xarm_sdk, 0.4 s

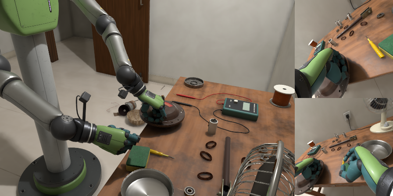R 731 -152 821, 8 86 -51, 100 -7 3, 5, tips 18 33 107, 18 61 108, 6 44 74, -10 40 66, -22 39 59. L 719 17 765, 8 3 -100, -94 -33 -9, 0, tips 18 -35 106, 19 -55 107, 6 -43 70, -10 -41 63, -21 -40 56. Camera 1103 -649 1318, -47 73 -50, 84 54 1
right.set_servo_cartesian([731.4, -152.3, 820.9, 176.6, -59.6, 88.8])
right.set_gripper_position(42)
right.move_thumb(17.6, 32.7, 106.8)
right.move_index(17.9, 61.0, 107.9)
right.move_middle(6.4, 43.6, 74.0)
right.move_ring(-10.2, 40.5, 65.5)
right.move_little(-21.8, 39.1, 59.3)
left.set_servo_cartesian([718.5, 17.0, 764.5, -174.8, 0.2, -70.7])
left.set_gripper_position(0)
left.move_thumb(18.2, -35.5, 106.0)
left.move_index(19.1, -55.0, 107.5)
left.move_middle(6.3, -43.3, 70.1)
left.move_ring(-9.5, -40.6, 62.6)
left.move_little(-21.5, -39.8, 56.4)

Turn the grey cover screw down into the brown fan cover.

right.set_servo_cartesian([731.4, -152.7, 820.8, 176.7, -59.6, 88.7])
right.set_gripper_position(43)
right.move_thumb(17.7, 31.8, 106.8)
right.move_index(18.0, 61.4, 107.8)
right.move_middle(6.3, 43.6, 73.7)
right.move_ring(-10.2, 40.5, 65.7)
right.move_little(-21.6, 39.0, 59.2)
left.set_servo_cartesian([719.9, 16.0, 764.5, -174.7, 0.5, -102.5])
left.move_thumb(18.1, -38.8, 104.4)
left.move_index(19.5, -52.6, 106.1)
left.move_middle(6.2, -43.2, 69.9)
left.move_ring(-10.5, -40.6, 61.2)
left.move_little(-21.2, -39.4, 56.7)
